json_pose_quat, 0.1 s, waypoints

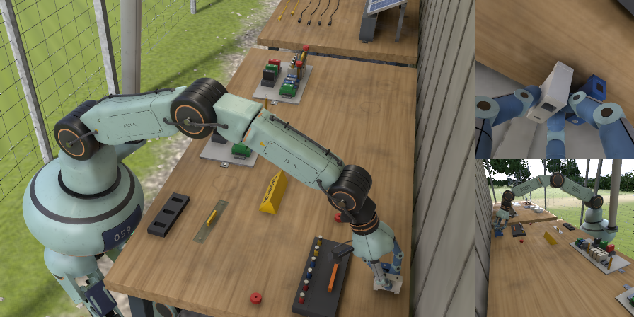R 737 142 45, 42 15 -89, -35 94 -1, 12, tips 0 -23 148, 7 6 147, -7 6 147. Base. Camera 895 -664 935, -46 65 -60, 82 57 0
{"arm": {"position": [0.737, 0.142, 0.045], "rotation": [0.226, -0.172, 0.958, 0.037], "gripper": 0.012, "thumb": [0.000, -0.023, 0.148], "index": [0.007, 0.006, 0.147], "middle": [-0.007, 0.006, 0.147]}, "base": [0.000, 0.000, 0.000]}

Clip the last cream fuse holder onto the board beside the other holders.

{"arm": {"position": [0.719, 0.153, 0.089], "gripper": 0.001, "thumb": [0.000, -0.007, 0.142], "index": [0.002, -0.005, 0.142], "middle": [-0.003, -0.004, 0.142]}}
